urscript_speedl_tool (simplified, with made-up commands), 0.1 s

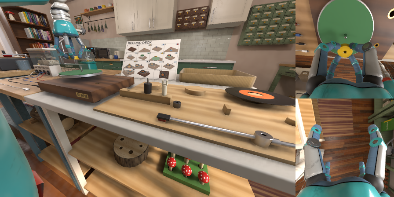R 533 -59 -65, 39 88 28, 36 14 -92, 126, tips 0 -73 123, 73 0 123, 0 73 123, -74 0 123. L -340 -2 488, 1 100 3, 89 -2 46, 33, tips 0 24 122, 23 0 122, 0 -22 122, -23 0 122. Base. Head 40 23. Camera 155, 0 39 92, 100 0 0

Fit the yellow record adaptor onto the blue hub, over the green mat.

right: speedl(in_tool([0.000, 0.000, 0.000, 0.00, 0.00, 0.00]), a=5)
right: rq_move(0)
right: set_thumb([0.000, 0.000, 0.000])
right: set_index([0.000, 0.000, 0.000])
right: set_middle([0.000, 0.000, 0.000])
right: set_ring([0.000, 0.000, 0.000])
left: speedl(in_tool([0.002, -0.001, 0.056, 0.01, -0.07, 0.01]), a=5)
left: rq_move(218)
left: set_thumb([0.000, 0.000, 0.000])
left: set_index([0.000, 0.000, 0.000])
left: set_middle([0.000, 0.000, 0.000])
left: set_ring([0.000, 0.000, 0.000])
set_base([0.000, 0.000, 0.00])
set_head([0.00, 0.00])
